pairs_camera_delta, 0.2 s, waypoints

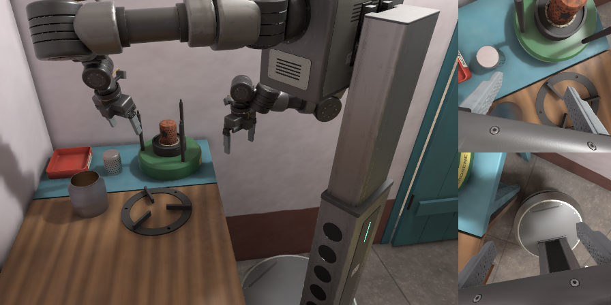R 36 -31 1269, -2 84 54, 71 -37 60, 110. L -316 -80 1095, 12 64 76, 89 27 -37, 85. Base. Camera 756, 2 -84 -54

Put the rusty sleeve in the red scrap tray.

R: position x=+1 y=-1 z=+0 | L: position x=+38 y=-35 z=+23 rotation rx=+1.0 ry=+0.5 rz=-0.6 | base forward=+0 left=+0 turn_left=+0.0
